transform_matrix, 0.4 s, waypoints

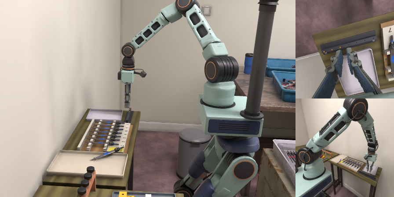R 441 -264 875, 1 1 -100, 2 100 1, 13. Base. Camera 300 1355 1471, 2 -94 -33, -100 -3 4
matrix: -1.000 0.017 0.008 0.441 0.018 1.000 0.007 -0.264 -0.008 0.008 -1.000 0.875; gripper: 0.013
base: 0.000 0.000 0.000

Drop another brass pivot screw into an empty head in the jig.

matrix: -1.000 0.018 0.011 0.439 0.018 1.000 0.000 -0.275 -0.011 0.001 -1.000 0.856
